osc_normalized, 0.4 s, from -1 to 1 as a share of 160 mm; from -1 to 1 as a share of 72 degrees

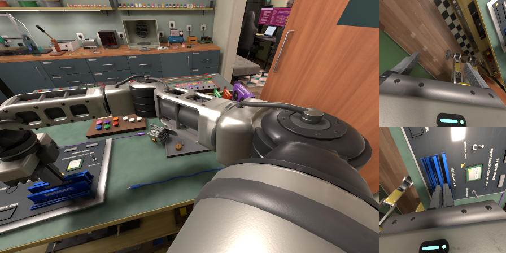R 500 -24 84, 0 0 -100, 80 -59 0, 6. L 380 384 317, 0 0 -100, 0 -100 0, 110. Base. Head -55 40. Camera 89 -70 438, 44 -63 -64, -82 -57 0

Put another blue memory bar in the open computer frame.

[-0.002, 0.003, -0.023, 0.000, 0.000, 0.000, 1.00, 0.000, 0.000, 0.000, 0.000, 0.000, 0.000, -1.00, 0.000, 0.000, 0.000, 0.000, 0.000]
